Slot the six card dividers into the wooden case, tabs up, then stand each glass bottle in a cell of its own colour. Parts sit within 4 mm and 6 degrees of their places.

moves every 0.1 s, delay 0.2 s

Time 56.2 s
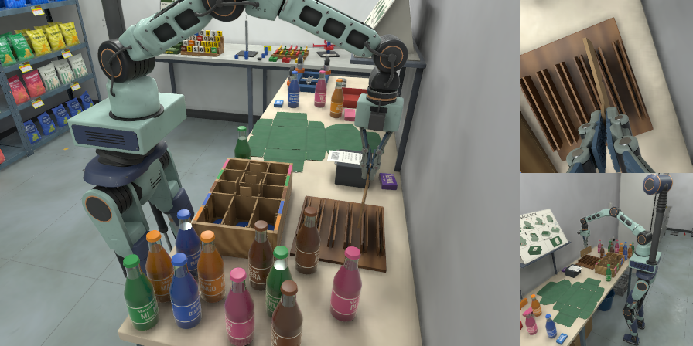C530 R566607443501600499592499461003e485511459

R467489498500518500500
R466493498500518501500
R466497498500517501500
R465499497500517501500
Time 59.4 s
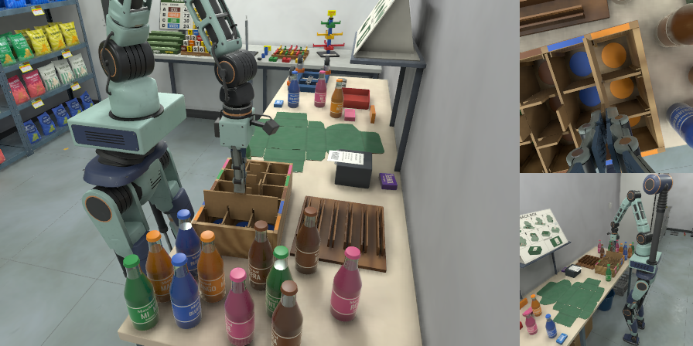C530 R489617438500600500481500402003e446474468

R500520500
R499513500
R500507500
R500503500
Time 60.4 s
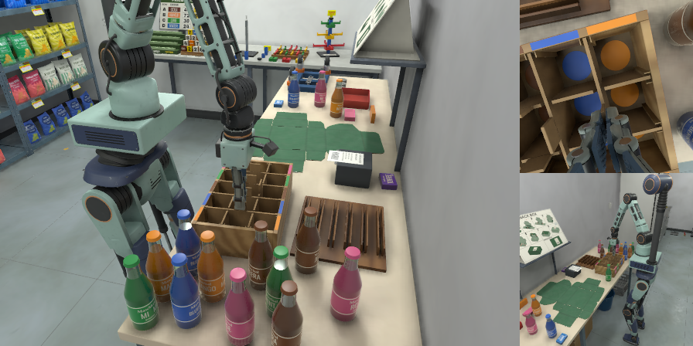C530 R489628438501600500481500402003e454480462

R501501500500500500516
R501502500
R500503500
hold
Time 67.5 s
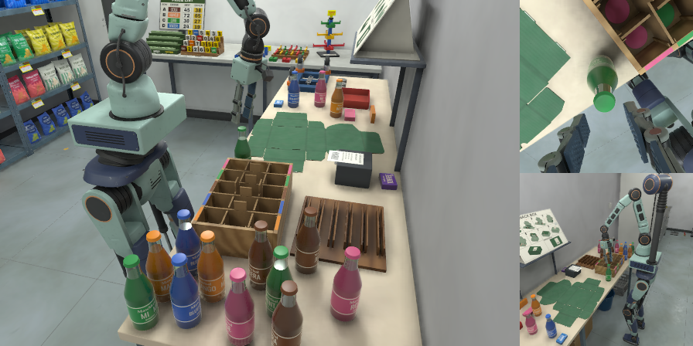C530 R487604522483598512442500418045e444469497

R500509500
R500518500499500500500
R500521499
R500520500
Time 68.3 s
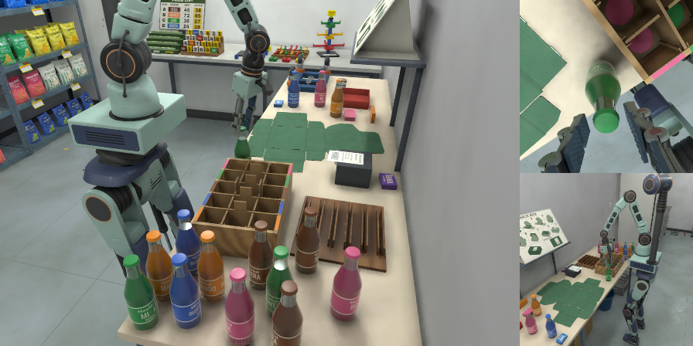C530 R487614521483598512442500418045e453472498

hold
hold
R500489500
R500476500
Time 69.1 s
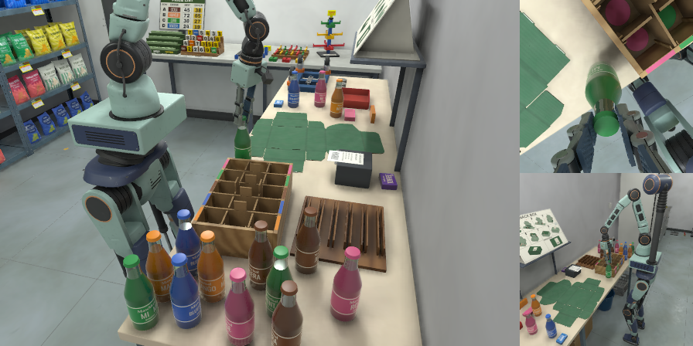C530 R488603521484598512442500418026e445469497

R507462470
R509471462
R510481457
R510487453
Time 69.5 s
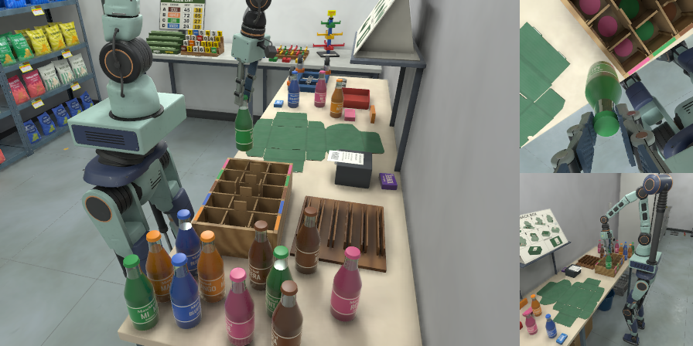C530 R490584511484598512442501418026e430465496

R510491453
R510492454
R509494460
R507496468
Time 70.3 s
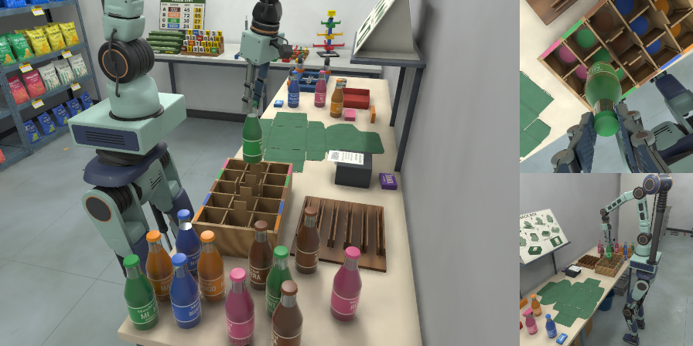C530 R496578478484598512442500418026e434466490

hold
hold
R500509500
R500519500
R500523500
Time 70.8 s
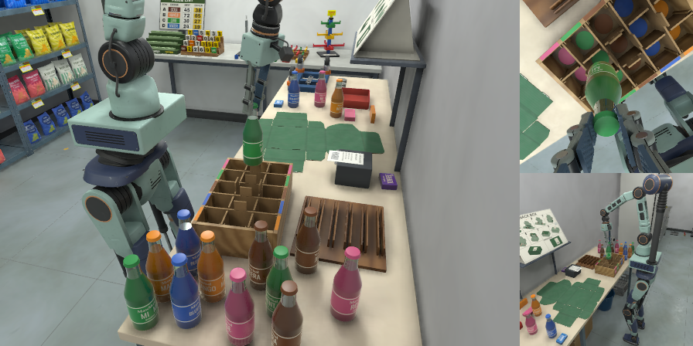C530 R497579478484598511443500418026e434466490

R500524500
R499525500
R500526500
R500531500
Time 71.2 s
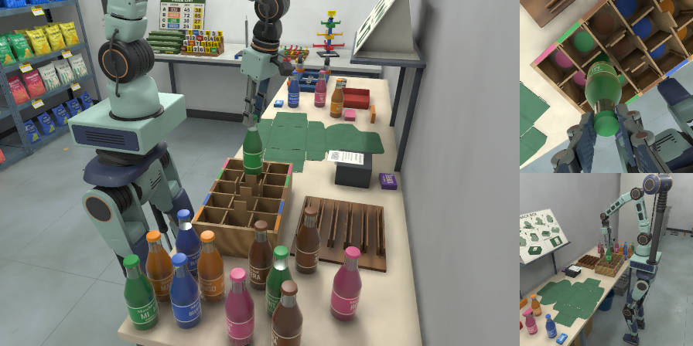C530 R497587478484598511443500418026e440468488

R500536500
R500533500
R500527500
R500518500
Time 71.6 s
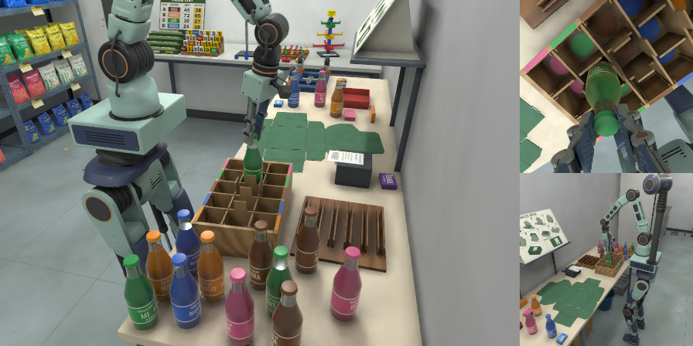C530 R497601478484598511443500418026e449471486

R499511500
R499505500
hold
hold
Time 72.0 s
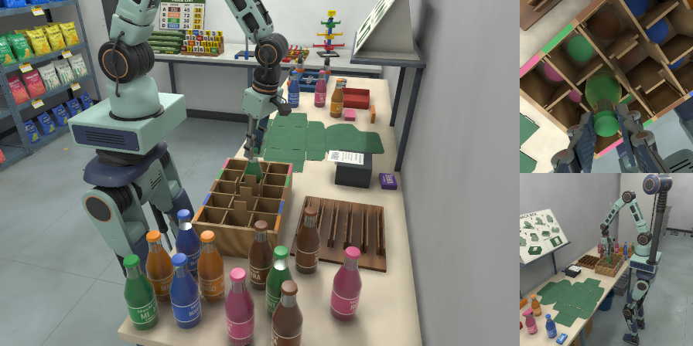C530 R497612478484598511442500418026e455474484

R500502500500500500519
R500501500
R500500500
R500498500
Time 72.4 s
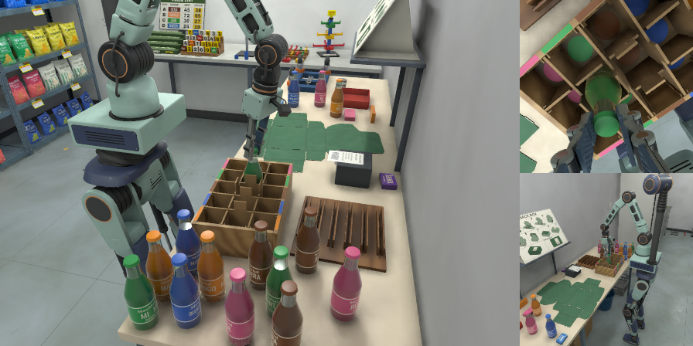C530 R497612478484598511442500418030e455474484

R500497500
R500496500
R500487500
R502478496
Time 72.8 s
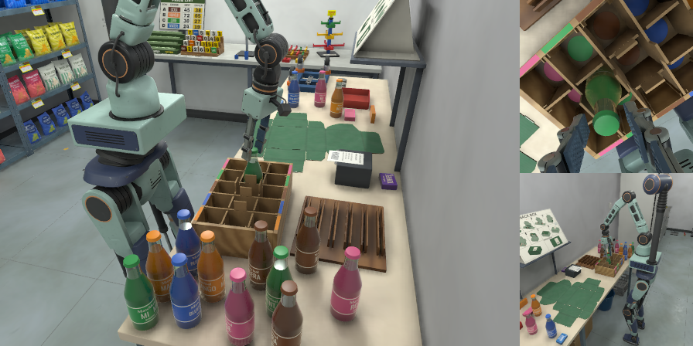C530 R497611478484598511442500418045e455474484

R509477482
R516482466
R521489457
R522494455
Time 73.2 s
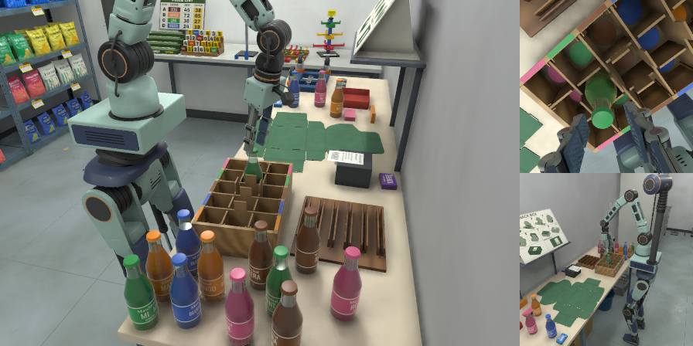C530 R499603473484598511443500418045e451472484

R522498455
R522500454
R523501454
R523502455
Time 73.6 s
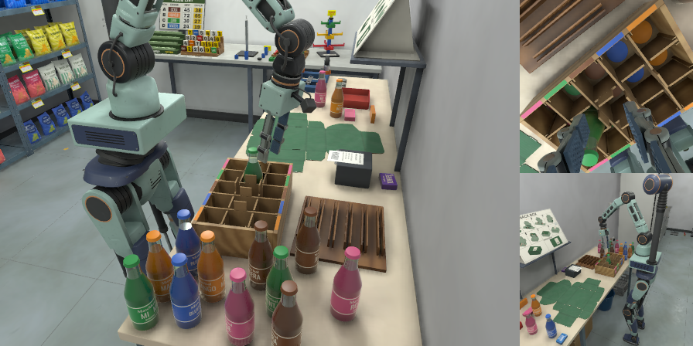C530 R509600453484598512442500418045e457477477

R522502454
R522501454
R522501455
R521501458
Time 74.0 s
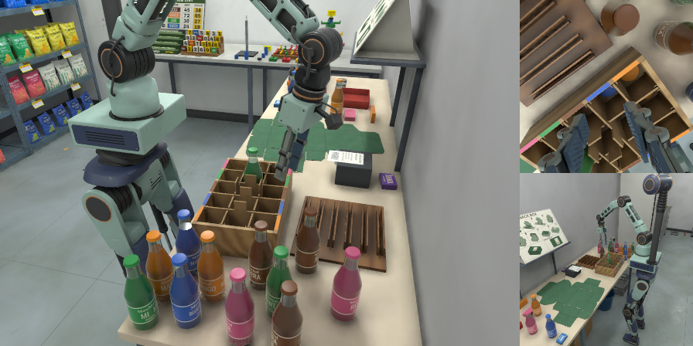C530 R518601432483598512442500418045e466486467

R518502463
R515502470
R510504481
R505507491500500500500
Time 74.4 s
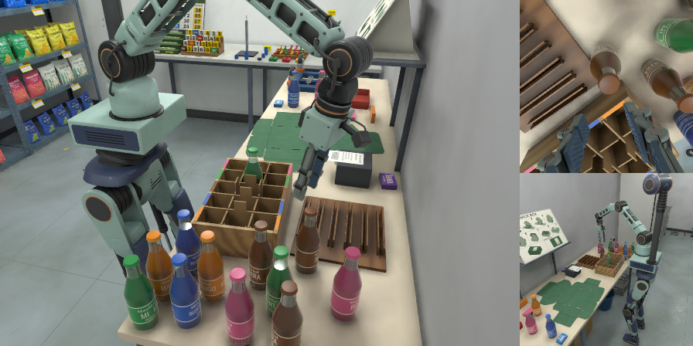C530 R527601415483598512442500418045e473498457

hold
hold
R500500500
hold
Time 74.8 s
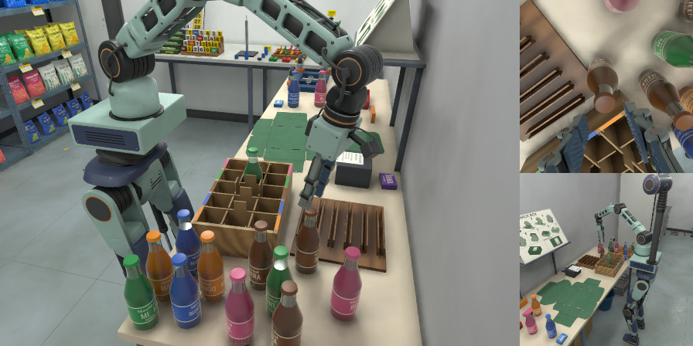C530 R529603411483598512443500418045e476504453

R500502500
R500509500
R500517500
R500521500
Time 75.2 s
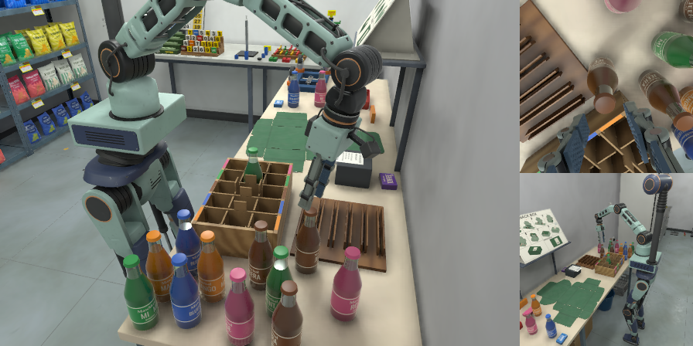C530 R529604411484598512443500418045e476503453

R500521500
R500516500
R500511500499500500469
R500506500
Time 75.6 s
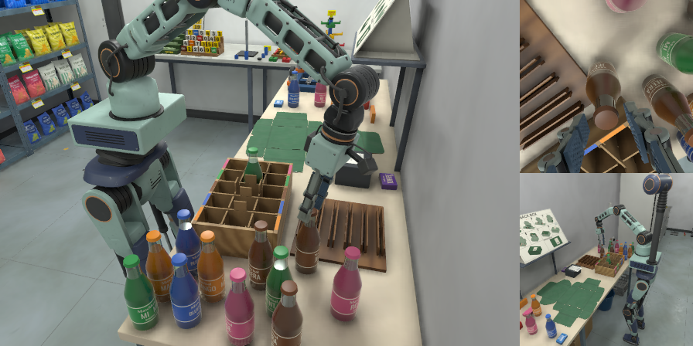C530 R529612411483598512443500418045e478507452

hold
hold
hold
hold
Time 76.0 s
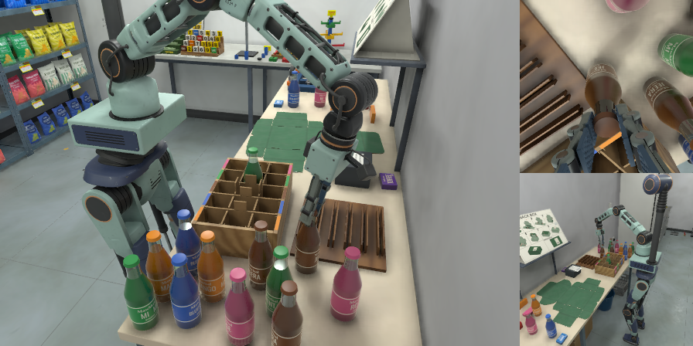C530 R529615411483598511443500418026e479508452

hold
R500487500
R500473500
R500458501
R497450505
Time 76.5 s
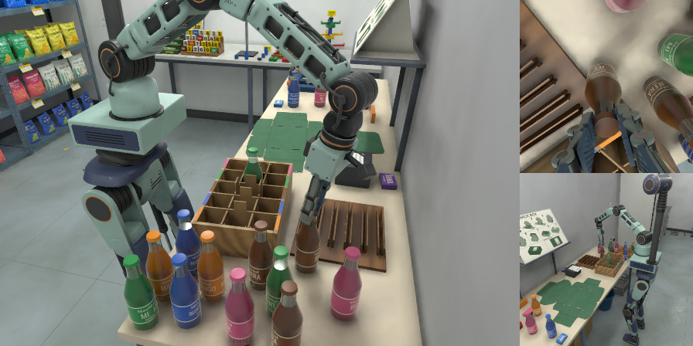C530 R529614411483598511443500418026e478507452

R491451513
R484456522
R478465531
R474473537
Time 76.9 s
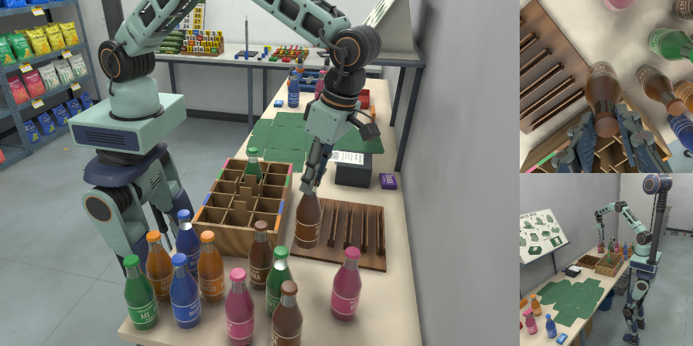C530 R528596412484598511442500418026e473497457

R472482541
R471489542
R470492543
R470493544
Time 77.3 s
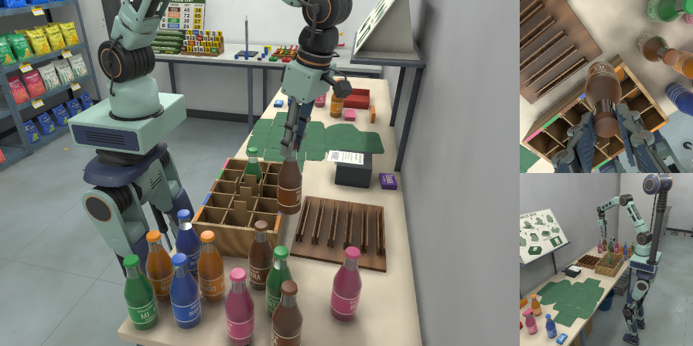C530 R516582429484598510443499418026e460481468

R470493543
R471494542
R475495536
R480496529
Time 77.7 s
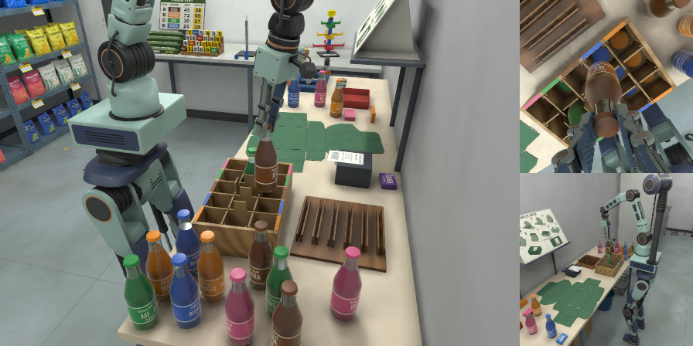C530 R503579448484598511443499418026e446471480

R488501519
R494505509
R498504503501500500500
hold
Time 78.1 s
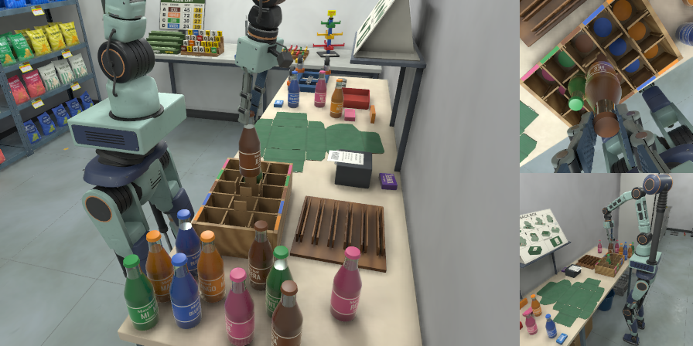C530 R494578461484598511443499418026e436467486

hold
R500508500
R500518500
R500523499
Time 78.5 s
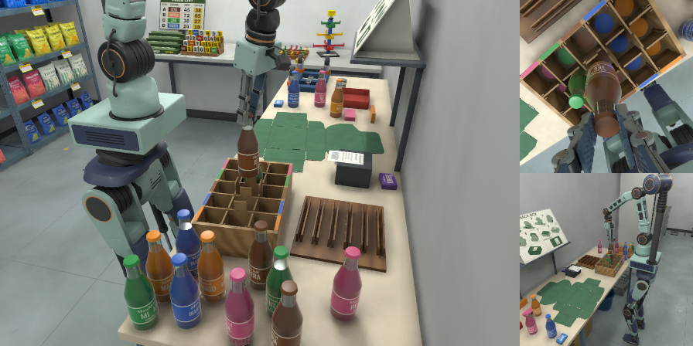C530 R494580462484598512442500418026e436467486

R500524499
R500524500
R500526500
R500531500
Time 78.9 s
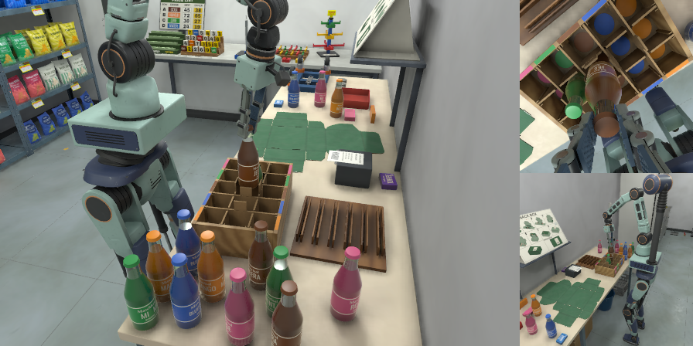C530 R494589462484598512443500418026e441468484

R500535500
R500533500
R500527500
R500517500
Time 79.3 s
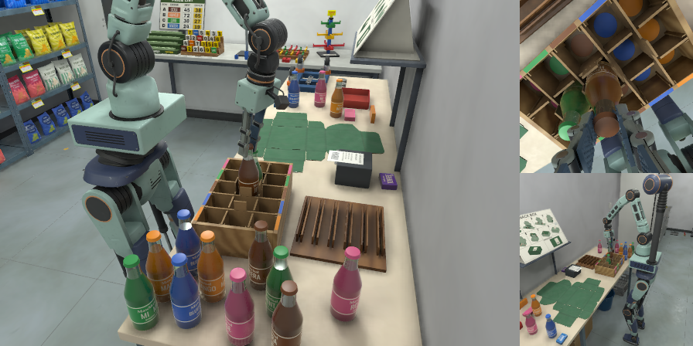C530 R494603462484598512442500418026e449472480

R500510500
R500504500
hold
R499501500
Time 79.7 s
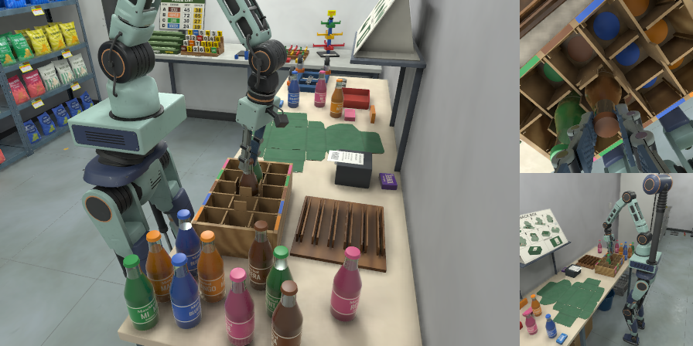C530 R494612462484598511442500418026e455475478

hold
R499502500500500500519
hold
R499501500
R499500500
hold
R500498500
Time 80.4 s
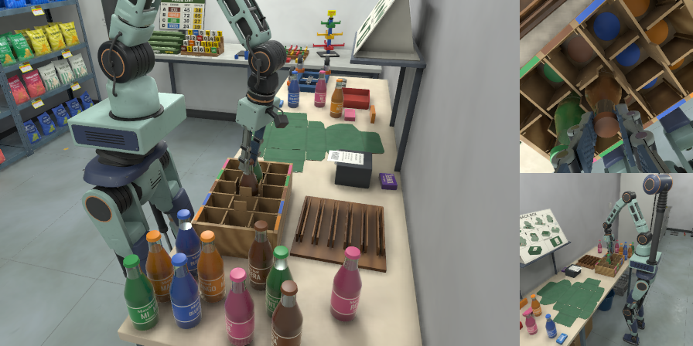C530 R494612462484598511442500418026e455475478

R500496500
R500486500
R499477498
R491474487499500499500
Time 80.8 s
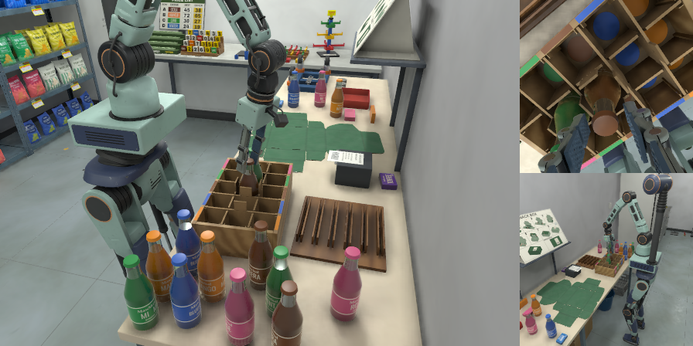C530 R494612462484598511442500418045e455475478

R483478473499500498500
R477488463498500497500
R473497458497500496500
R472501457497500496500
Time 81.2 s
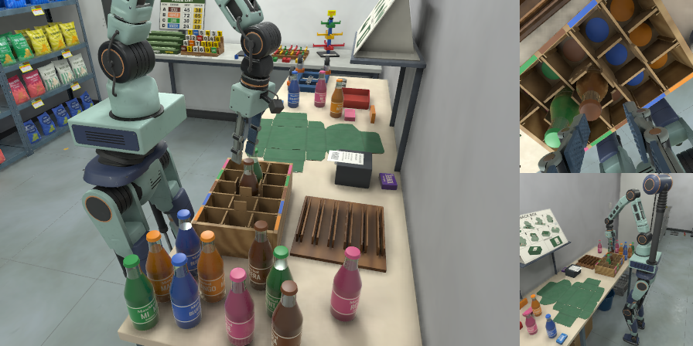C530 R491602458485598510443500418045e446471480

R472501456497500497500
R472501455497500497500
R473501457497500496500
R473501457496500496500
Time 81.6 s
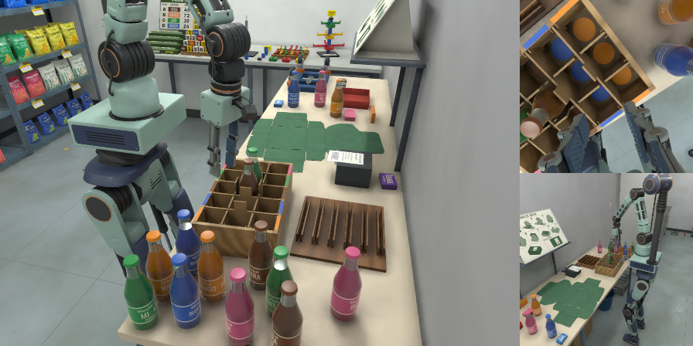C530 R478601437492599506442500418045e439469476

R474501458496500496500
R477501463497500497500
R481501470497500498500
R488504482498500499500
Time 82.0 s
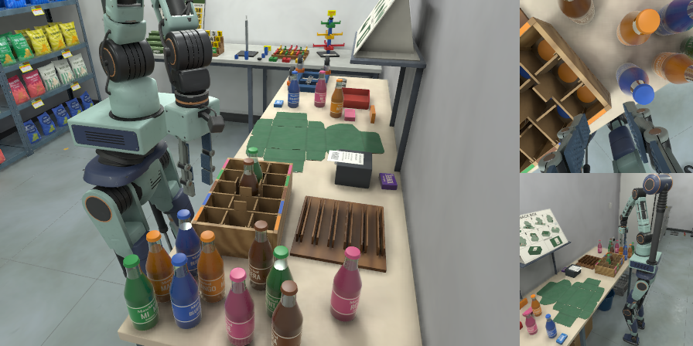C530 R466601418498600502443500418045e436470471

R494507491
hold
hold
hold
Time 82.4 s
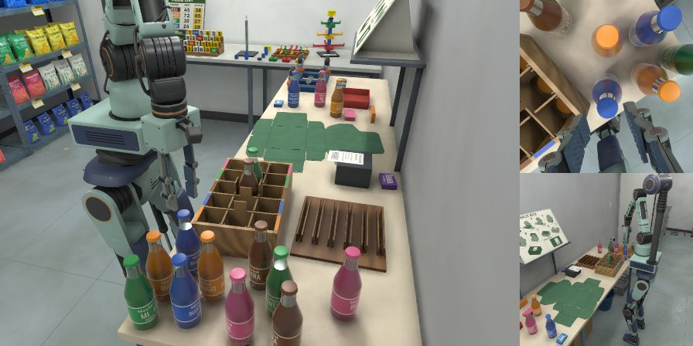C530 R460603409500600500443500418045e435471466

hold
R500509500
R500518501
R500523501
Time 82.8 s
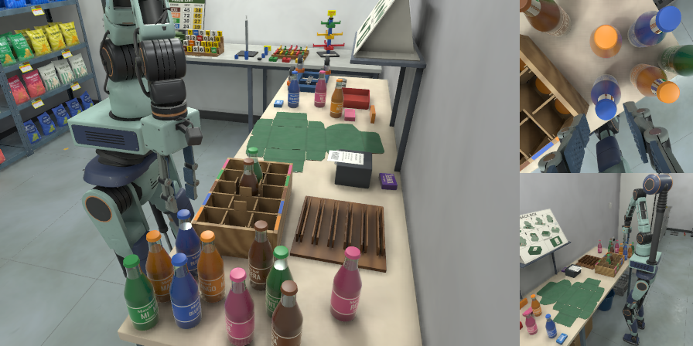C530 R459603409500600499442500418045e435471466

R500521500
R500516500
R500510500500500500469
R500505500
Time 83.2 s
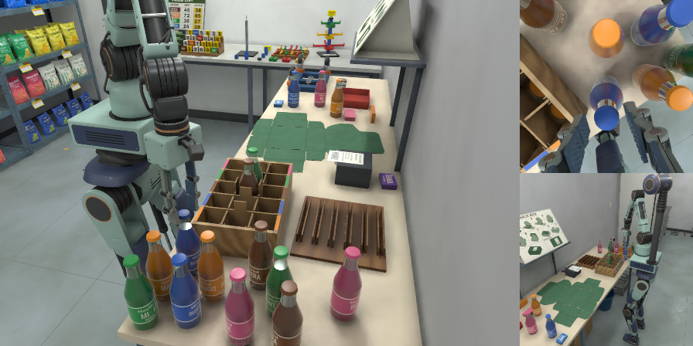C530 R460612409500600499443500418045e439474461

R500502501
R500501501
hold
hold
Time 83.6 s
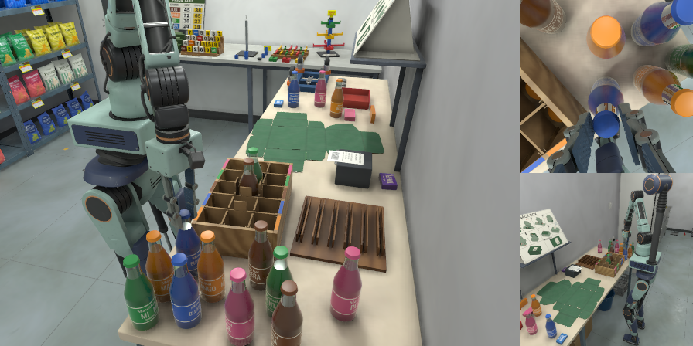C530 R459615409500600499442500418032e440475459

hold
hold
R500488500
R501474500
R501460500
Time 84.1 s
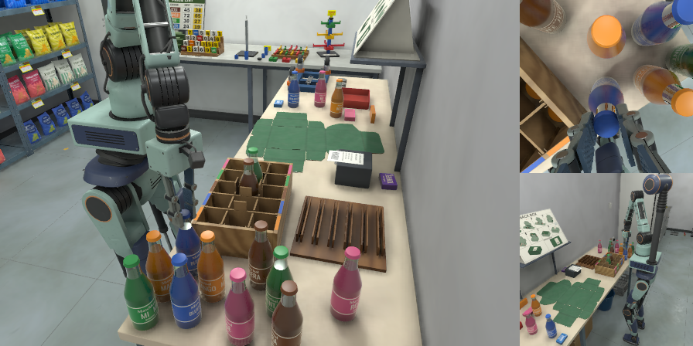C530 R459615409500600500443500418026e440475459

R502451503
R508450510
R515454518
R522464526
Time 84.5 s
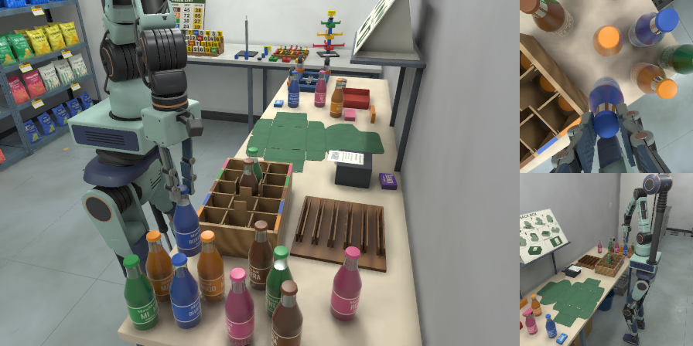C530 R460599409500600500443500418026e434470469

R527473532
R531482537
R532487539
R532491539
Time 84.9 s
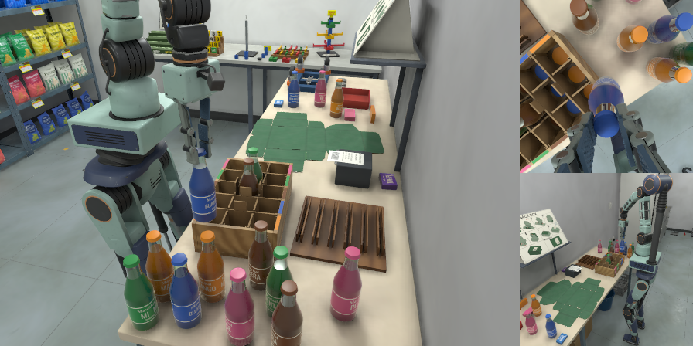C530 R469583420500600499442499418026e427465482

R532493538
R528494534
R522495527
R514500516
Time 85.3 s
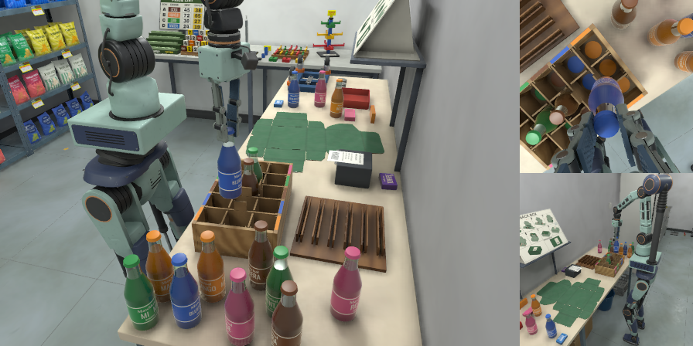C530 R483579437500600499442499418026e425465487

R507505508
R503504503
hold
hold
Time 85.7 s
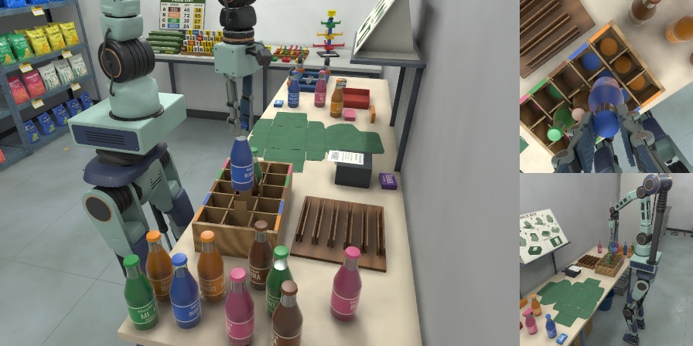C530 R490579446500600500442500418026e426465488

hold
R499509500
R499519500
R500524500
R500524500
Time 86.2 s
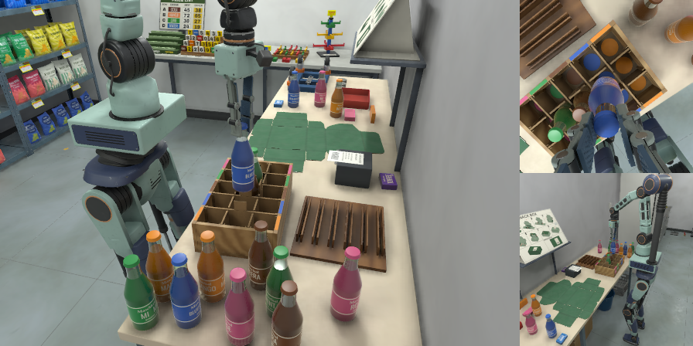C530 R490580446500600500443500418026e427465487

R499524500
R500526500
R500531500
R500536500
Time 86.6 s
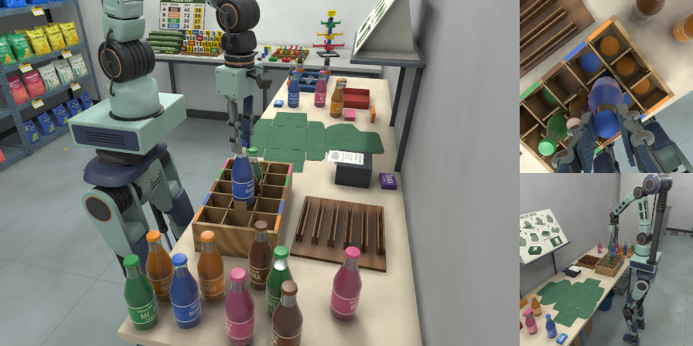C530 R490592446500600500443500418026e433466484

R500533500e519509483
R499527500
R499518500
R500511500
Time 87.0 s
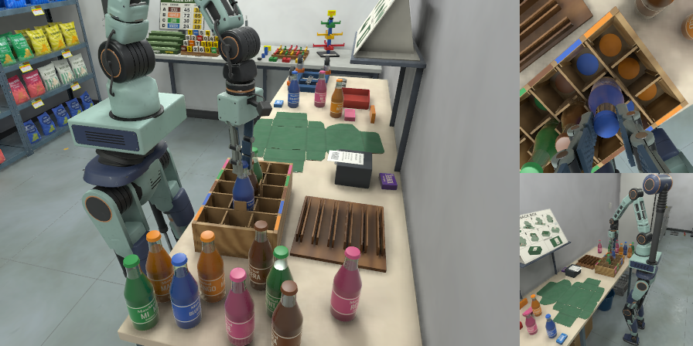C530 R491607446500600500443500418026e442470477

R500504500
hold
hold
R500502500500500500519
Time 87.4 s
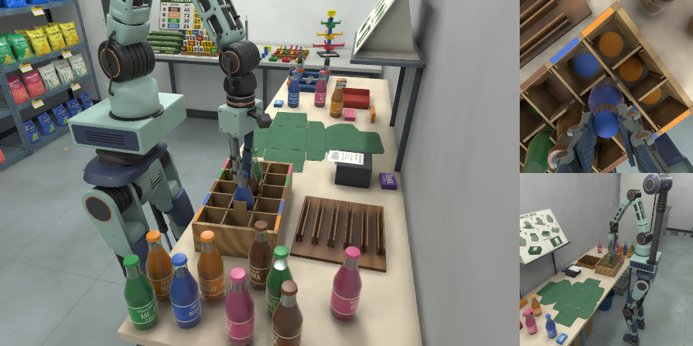C530 R490612446500600500443500418026e446472475

R500501500
hold
R500498500
hold
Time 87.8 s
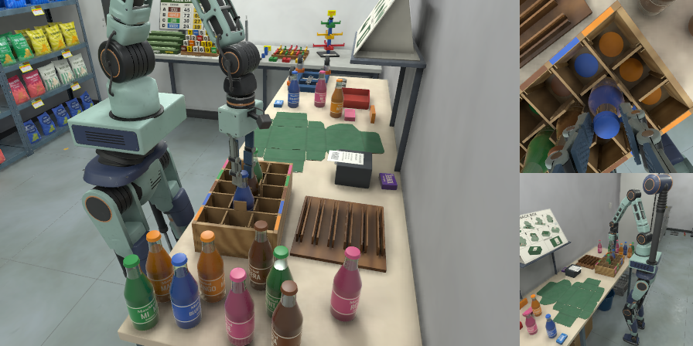C530 R491612446500600500443500418041e446472475

R500496500
R500487500
R500478497
R503475485502500502500
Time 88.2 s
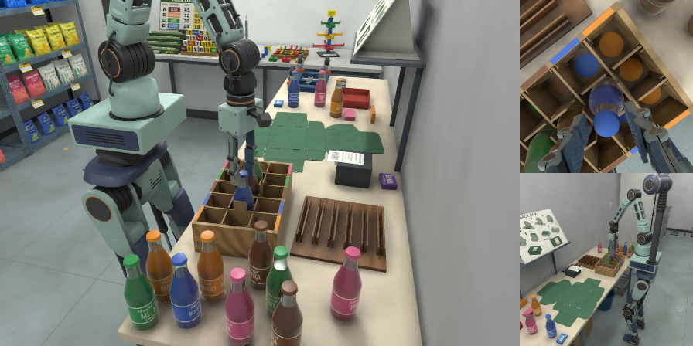C530 R491611446500600500443500418045e445472475

R507478471504500505500
R510488460505500508500
R512498454506500509500
R512502452506500509500
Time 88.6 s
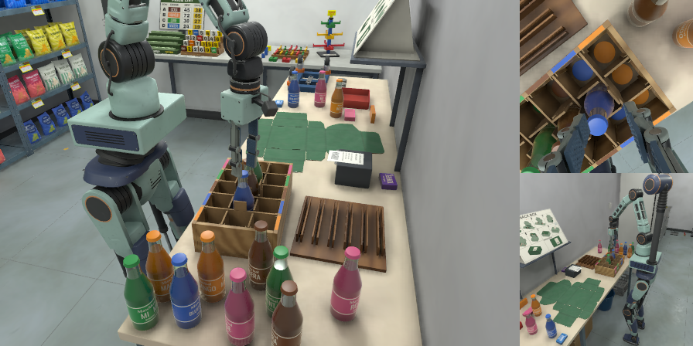C530 R492601437496600503443500418045e442471475

R512503451505500508500
R512502452505500508500
R512502454505500508500
R510502460504500506500
